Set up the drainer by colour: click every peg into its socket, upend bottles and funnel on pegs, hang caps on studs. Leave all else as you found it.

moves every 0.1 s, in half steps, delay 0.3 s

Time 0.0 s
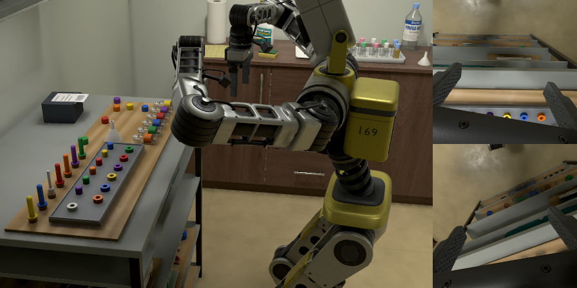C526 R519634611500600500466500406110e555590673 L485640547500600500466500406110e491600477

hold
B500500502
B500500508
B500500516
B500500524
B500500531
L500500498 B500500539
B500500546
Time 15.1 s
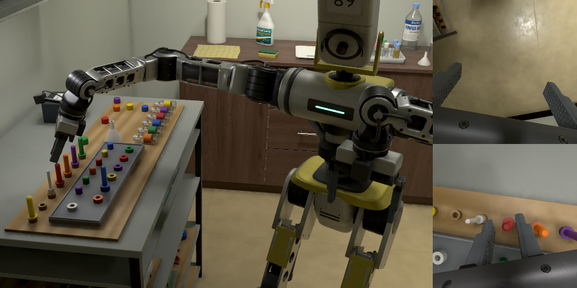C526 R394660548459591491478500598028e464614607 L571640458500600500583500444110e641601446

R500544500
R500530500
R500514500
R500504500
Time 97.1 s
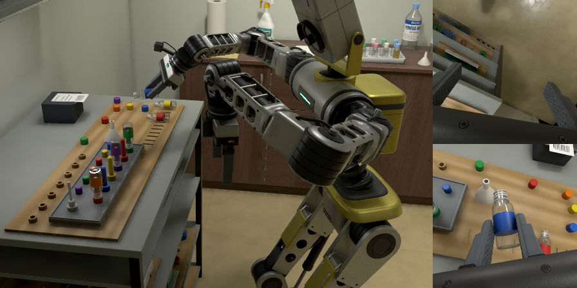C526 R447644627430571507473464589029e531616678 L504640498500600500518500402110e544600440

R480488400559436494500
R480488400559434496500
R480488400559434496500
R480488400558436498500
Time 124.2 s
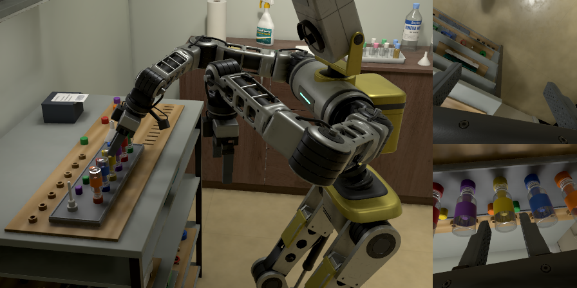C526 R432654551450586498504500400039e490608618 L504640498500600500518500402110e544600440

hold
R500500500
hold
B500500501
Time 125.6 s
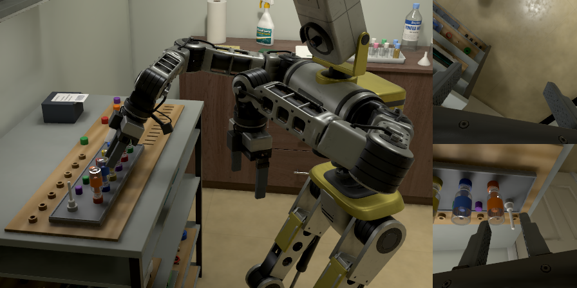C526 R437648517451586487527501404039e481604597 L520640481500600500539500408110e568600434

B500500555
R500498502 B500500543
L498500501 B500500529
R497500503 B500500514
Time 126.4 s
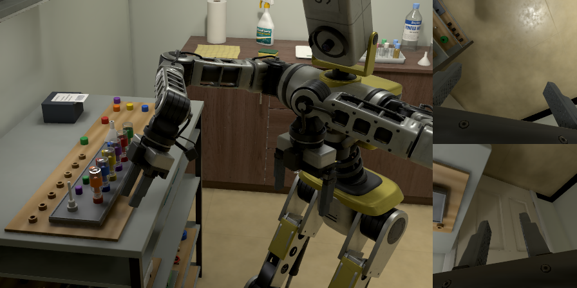C526 R455648478457586474552501415039e474604564 L543640466499600500563501422110e606600435

R509484506
R512470517498506500500
R505474538491522496500
R491488562484540492500
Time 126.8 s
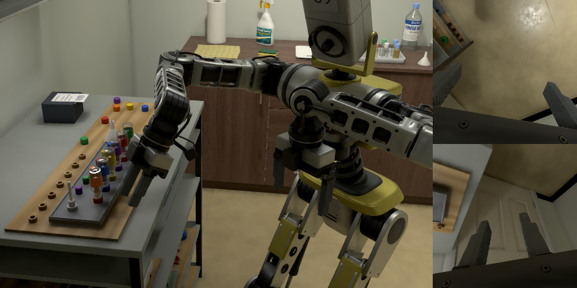C526 R454648478457586474552501414039e474604564 L543640467500600500563500422110e606600435

R479498585476558488500
R472502602468572486497
R468504610467578485500
R468504612466578487500
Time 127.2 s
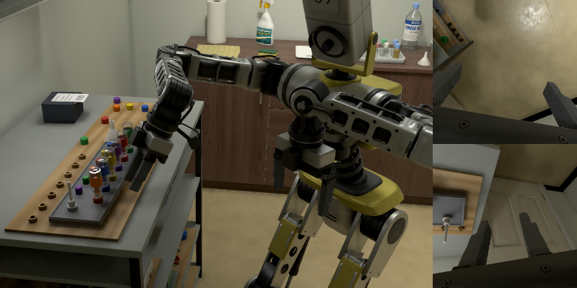C526 R455643486455586476538494408039e472602571 L543640466500600500563500422110e606600435

R468504610466578487500
R470504612464578489500
R470504612464578489500
R468504612465578491500
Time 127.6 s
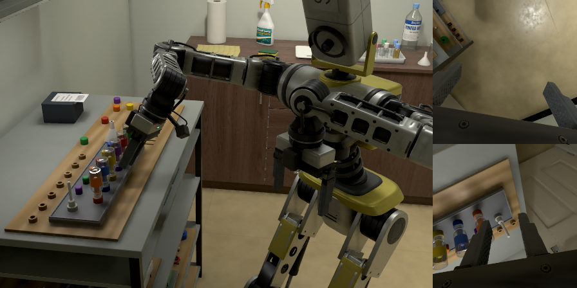C526 R447644512451585481476466409036e468605591 L543640467500600500563501422110e606600435

R468504610465578493497
R468504610463578493500
R468504610462578495500
R470504610462576497500
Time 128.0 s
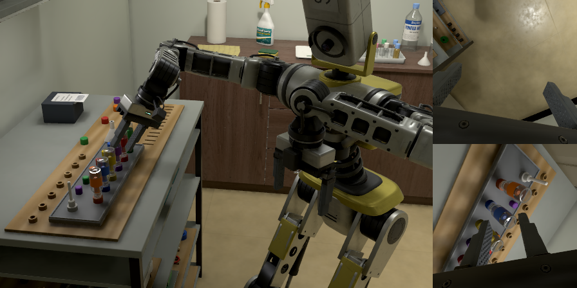C526 R441645536448585487430450449036e469609612 L543640467500600500563501422110e606600435

R470504610462576497500
R470502612461578498500
R470504612463578499500
R470504612463576501497
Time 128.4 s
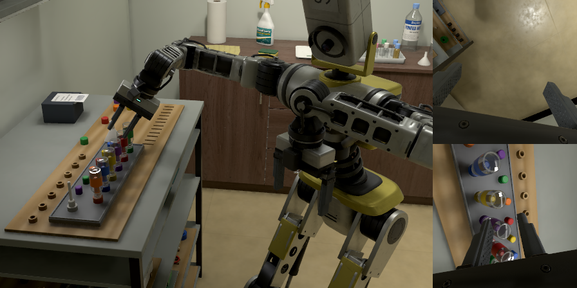C526 R434645560446584494416447511033e476614631 L543640467500600500563501422110e606600435

R468504610460576502500
R468504610460576504500
R468502612462576505500
R470504612461574507500e545512534 Le500500500
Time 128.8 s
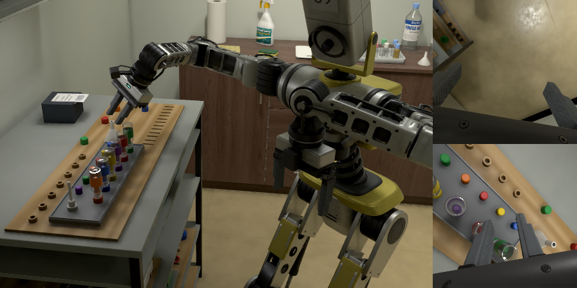C526 R428646581445583500435456562030e487616645 L543640467500600500563501422110e606600435

R471510606463572507500
R473518598465568508500
R481540574476550506500
R489556545484530504500
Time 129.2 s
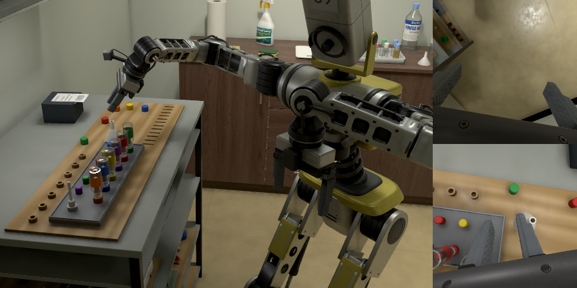C526 R421647608444582508489483598030e498618655 L543640467499600500563501422110e606600435

R495554519493514502500
R499538506
R500518500
R500506498
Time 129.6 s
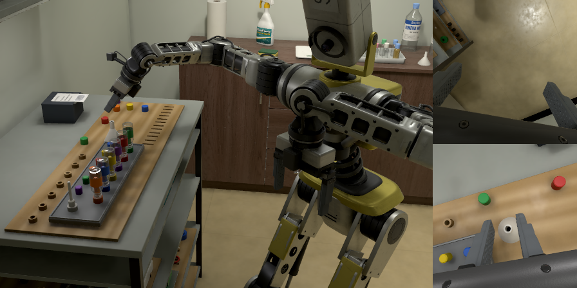C526 R417655621444582512520499598030e504619659 L543640467500600500563500422110e606600435

hold
hold
R500510498
R501522496
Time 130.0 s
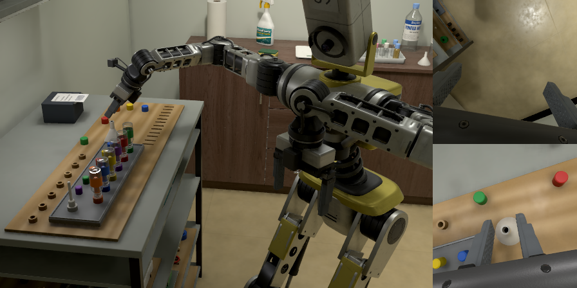C526 R417660622444582513522500597030e505619659 L543640467500600500563500422110e606600435

R500532494
R499536496
R500530498
R502520500
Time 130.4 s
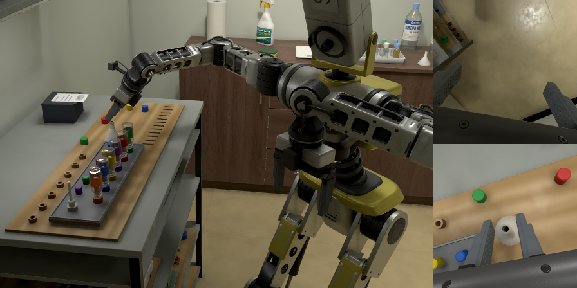C526 R417663622444582513522500598030e505619659 L543640467500600500563500422110e606600435

R500510500
hold
hold
hold
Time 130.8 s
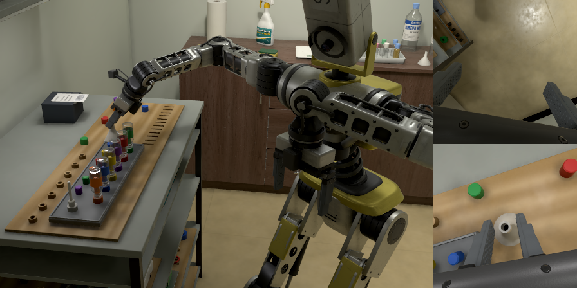C526 R417669621444582513522500598030e504619659 L543640467500600500563500422110e606600435

R500500500500500500497
hold
R500500500500500500497
hold
R500500500500500500497
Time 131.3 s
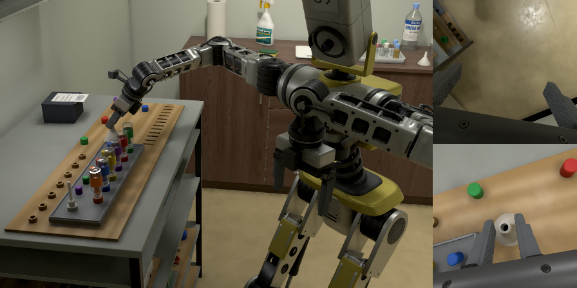C526 R417669621444582513522500598027e504619659 L543640467500600500563500422110e606600435

hold
R500500500500500500497
hold
R500500500500500500497
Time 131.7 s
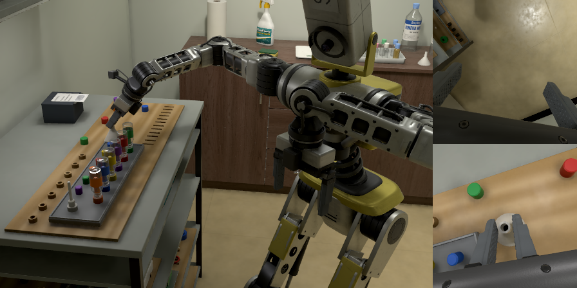C526 R417669621444582513522500598021e504619659 L543640467500600500563500422110e606600435

hold
R500500500500500500497
hold
R500500500500500500497
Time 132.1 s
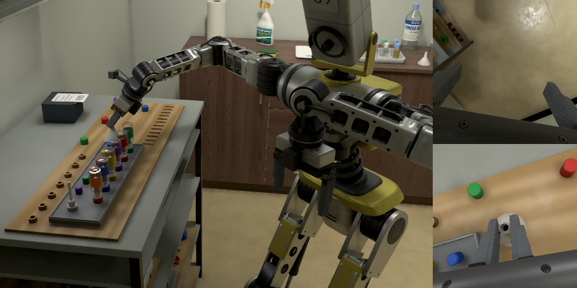C526 R417669621444582513522500598015e504619659 L543640467500600500563500422110e606600435

hold
R500488500500500500497
R500468500
R500450492e499508496
R498438475500496500500
R497442448500492500500
R494460416500486500500
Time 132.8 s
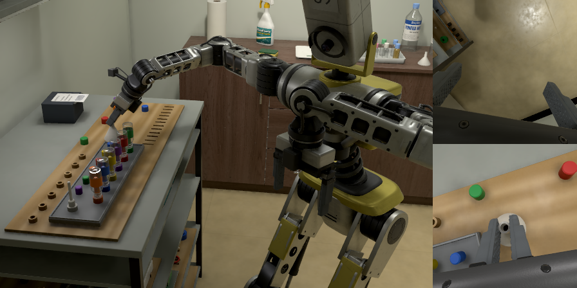C526 R417666621444582513522500598013e505619659 L543640467500600500563500422110e606600435

R493476395500482500500
R493482389500482500500
R495482389500482500500
R495482387500482500500
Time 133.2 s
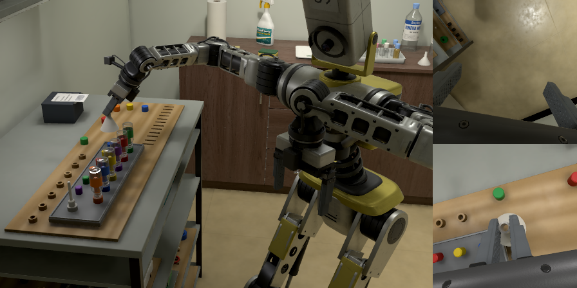C526 R416654610443582509516500599013e499619655 L543640467500600500563500422110e606600435

R493482389500482500500
R493480387500482500500
R495480389500482500500e453484433
R495482387500480500500e458478430
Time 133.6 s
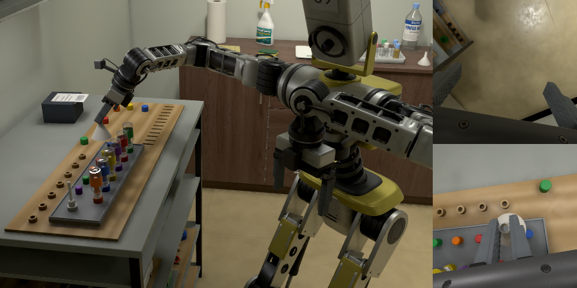C526 R415650586443582502503500600013e487617645 L543640467500600500563500422110e606600435

R493480387498480500500e462482429
R493480389500482500500
R495482389500482500500
R495482387500482502500
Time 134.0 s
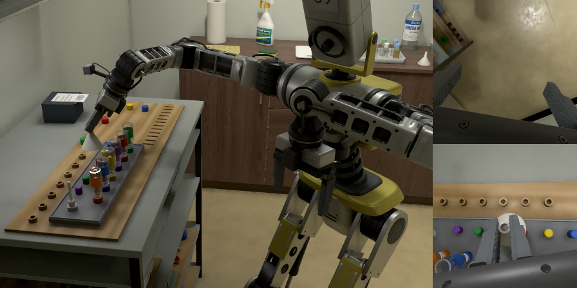C526 R414646562443582494489500599013e476613630 L543640467500600500563500422110e606600435

R495482389498482501500
R496482392500482502500
R495484404500484500500
R497488421500486500500
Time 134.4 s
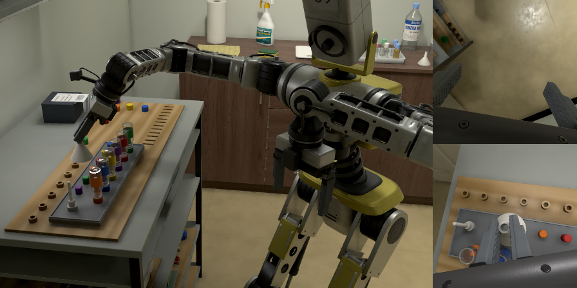C526 R413642538445582486475500597013e469610612 L543640467500600500563500422110e606600435

R497500446500490502500
R499516473
R500520492498498500500
R500510498
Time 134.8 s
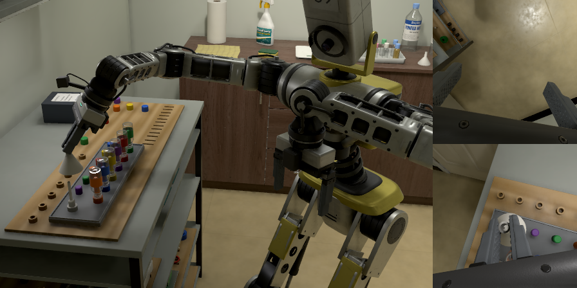C526 R412639519447582480465500594013e467608594 L543640466500600500563500422110e606600435

hold
R500500500
hold
R500508502
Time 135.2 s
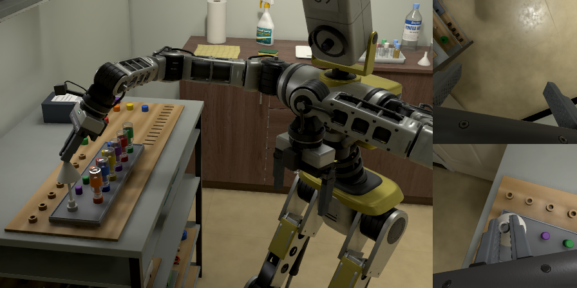C526 R412642513447582478462500592013e467610592 L543640467500600500563500422110e606600435

R500520502
R498530501501500502500
R498536500
R500544500500500500500e499510504
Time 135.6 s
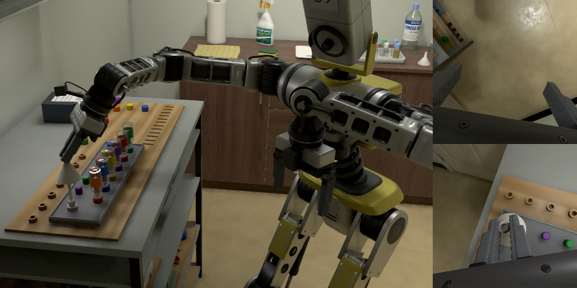C526 R412643513447582478462501592013e467610592 L543640467500600500563500422110e606600435

R500556500
R500558500
R502560500
R500550500
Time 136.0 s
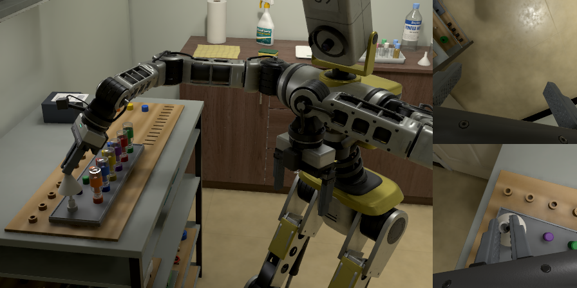C526 R411652513447582478462500592013e467613593 L543640467500600500563500422110e606600435

R500536502
R500520500
hold
R500502500
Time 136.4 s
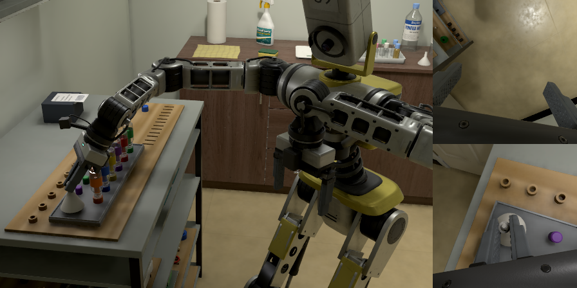C526 R411663513447582478462500592013e466617593 L543640467500600500563500422110e606600435

hold
R500502500
R500502500500500500510
hold
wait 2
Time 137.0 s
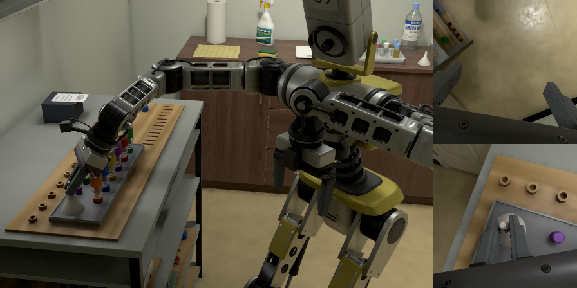C526 R411665513447582478462500592013e466619593 L543640467500600500563500422110e606600435

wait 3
R509484504
R518466509
R527450517500500498500
R528448530501502496500
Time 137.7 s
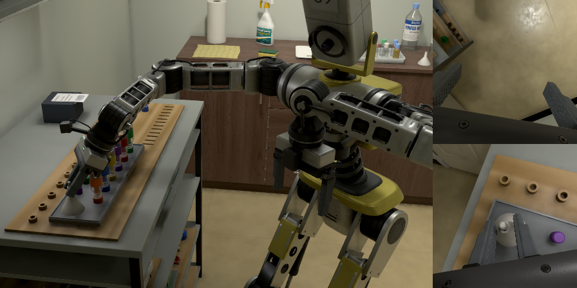C526 R411665513447582478462500592023e466619593 L543640467500600500563500422110e606600435

R512468552503506495500
R496494573504510491503
R483512591505514487500
R479520600504516483500
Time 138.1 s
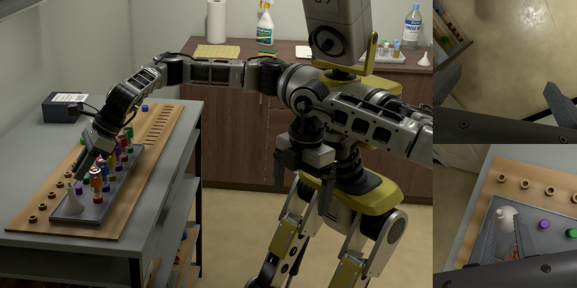C526 R417655519447582479463500593023e467615598 L543640467500600500563500422110e606600435

R478524604504516483500
R476522603504516484504
R477522601504516484500e515500547
R477522601504516484500e514496541
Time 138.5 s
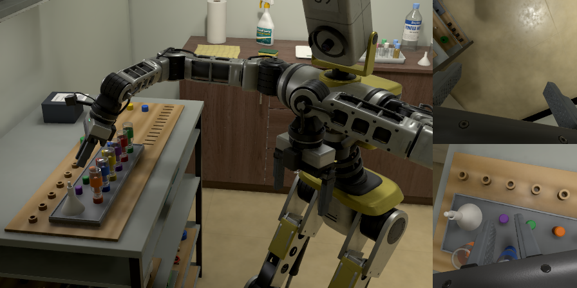C526 R413658539455588487472500596026e468615610 L543640467500600500563500422110e606600435

R477522601504516484500
R476522603504518484504
R477520601502518484500
R479520602502516484500
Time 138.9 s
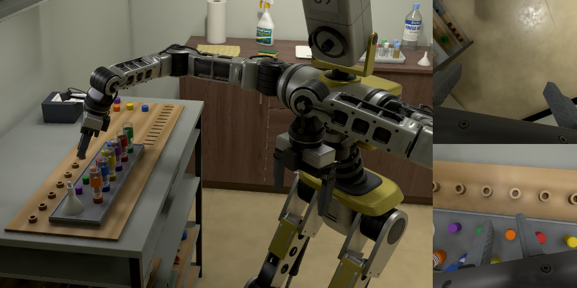C526 R409662558463593493483500598030e471616620 L543640467500600500563500422110e606600435

R479522602502516484500
R477522601500516484504
R477522599500516484500
R479520598500516484500
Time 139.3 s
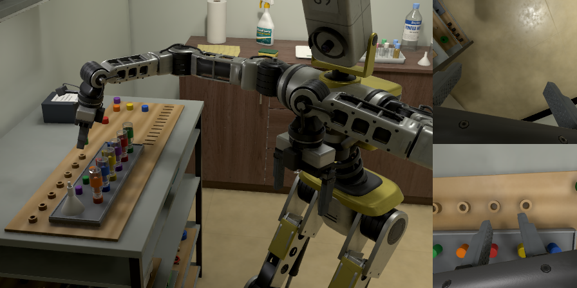C526 R404666580474596499495500600034e474617626 L543640467499600500563501422110e606601435

R480518586500514485500
R484514572499512489500
R487510550500508494500
R491506535501506496500
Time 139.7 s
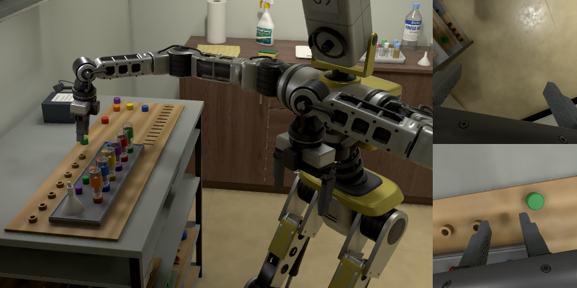C526 R399671604488599501509500600038e474618627 L543640467499600500563500422110e606601435

R496504516
hold
R500500500
hold
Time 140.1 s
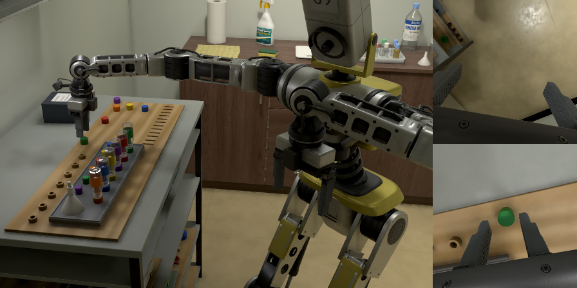C526 R396673614493600501514500599038e472619622 L543640467500600500563500422110e606601435

R500502500
R500516500500500498500
R498532500
R499536498
R500528500
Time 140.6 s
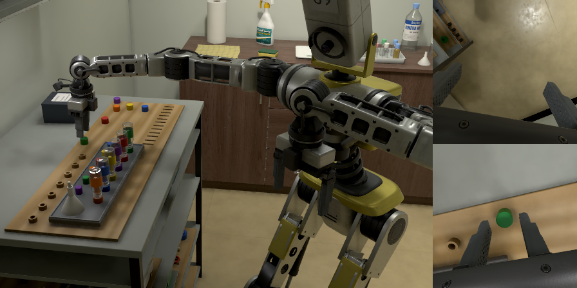C526 R396674614493600501514500599038e472619622 L543640467500600500563500422110e606601435

R502514500
R500504500
hold
hold
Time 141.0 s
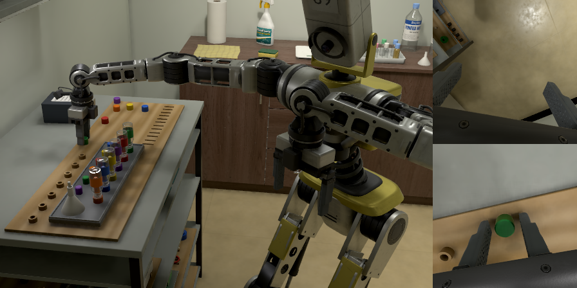C526 R396680614494600501514500599038e471622621 L543640467500600500563500422110e606601435

R500500500500500500496
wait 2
R500500500500500500496
hold
R500500500500500500496
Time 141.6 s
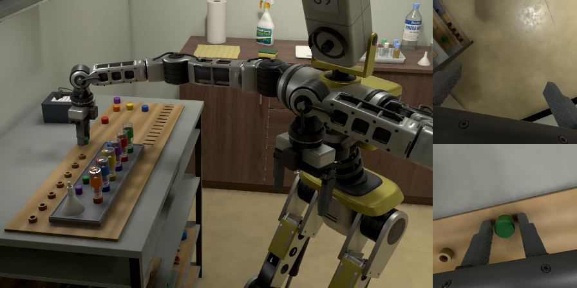C526 R396681614493600501514500599034e472622621 L543640467500600500563500422110e606601435

hold
R500500500500500500496
hold
R500500500500500500496
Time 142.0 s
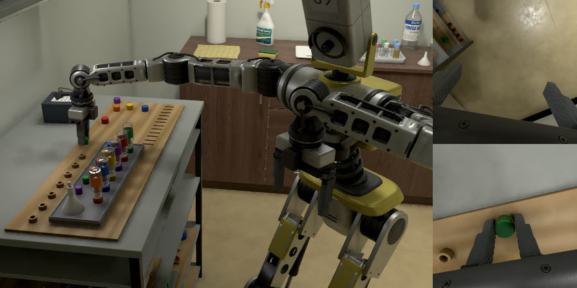C526 R396681614493600501514500599026e472622621 L543640467500600500563500422110e606601435

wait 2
R500492500
R500476498
R504468483500498500500
R511472457500494500500
R518480430500490500500
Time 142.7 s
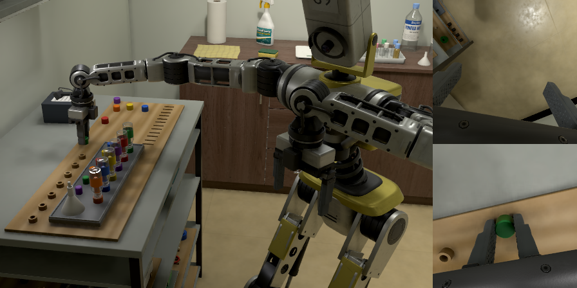C526 R396680614493600501514500599024e472622621 L543640467500600500563500422110e606601435

R522484411500488500500
R525484401500486500500
R526484397500486500500e492490482
R526484397498486500500e491490471
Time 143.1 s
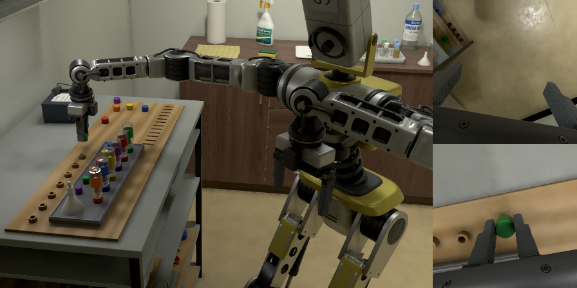C526 R398674605493600501510500600024e472619622 L543640467500600500563500422110e606601435

R525484399499486498500e488492464
R525484399500486498500e488494458
R526482397500486500500e487492453
R525484399498486500500e488490450
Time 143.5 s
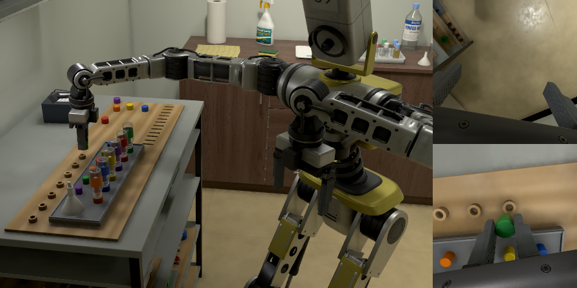C526 R403671587493600501501499600024e471618619 L543640467500600500563500422110e606600435

R524484403498486500500e490492448
R521488415500488500500
R520492431500490500500
R512504453
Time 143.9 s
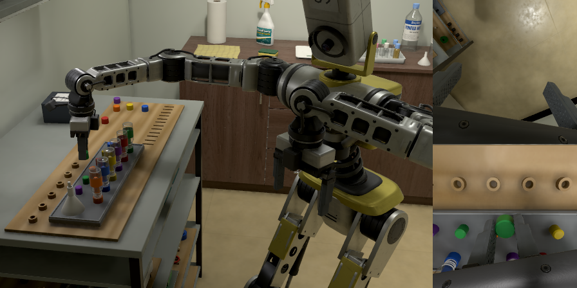C526 R409667562494600499489500599024e468616609 L543640467500600500563500422110e606600435

R506516477500498500500
R502520492
hold
hold
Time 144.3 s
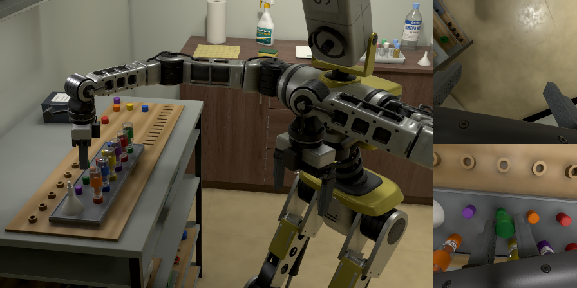C526 R413666547494600499482500598024e467615600 L543640467500600500563500422110e606600435

hold
R498512501
R496522501
R498526501
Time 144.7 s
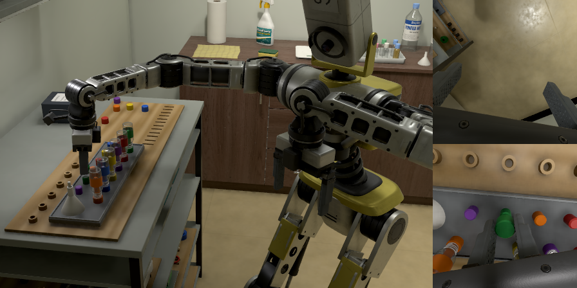C526 R414668546494600499482500598024e467616599 L543640467500600500563500422110e606600435

R500522500
R500520500
R500518500
R500510500
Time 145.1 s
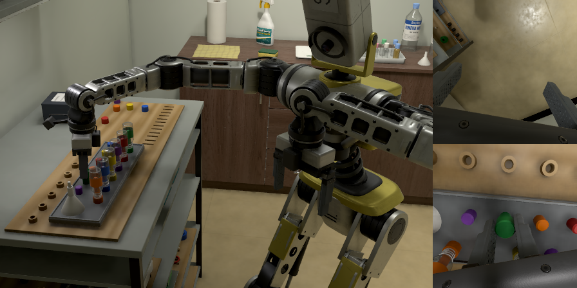C526 R413671546494600499482500598024e467618599 L543640467500600500563500422110e606600435

hold
R500500500
hold
R500500500500500500510
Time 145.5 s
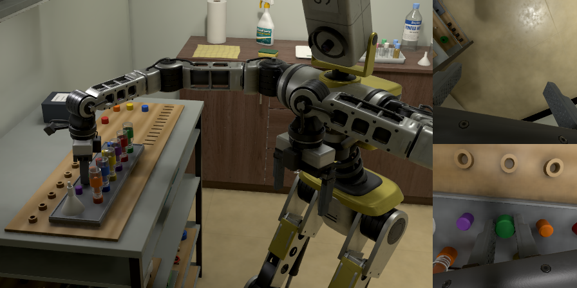C526 R413676546494600499482500598024e467619599 L543640467500600500563500422110e606600435

hold
hold
hold
hold
hold
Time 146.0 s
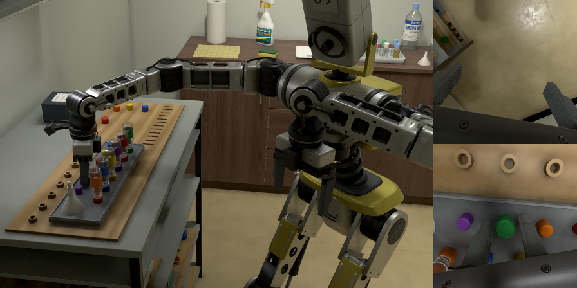C526 R413676546494600499482500598034e467619599 L543640467500600500563500422110e606600435

R500488500
R500474500
R500462500
R500460500
R500468500
R500478498
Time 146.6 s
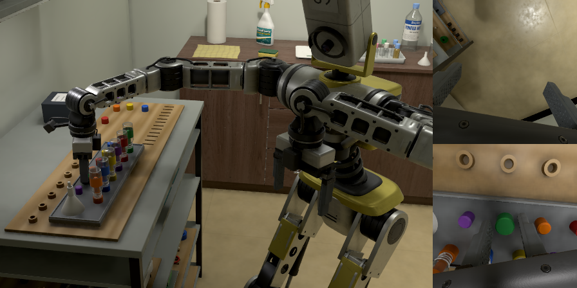C526 R413673546494600499482500598034e467618599 L543640467500600500563500422110e606600435

R500490500
R500496500
hold
hold
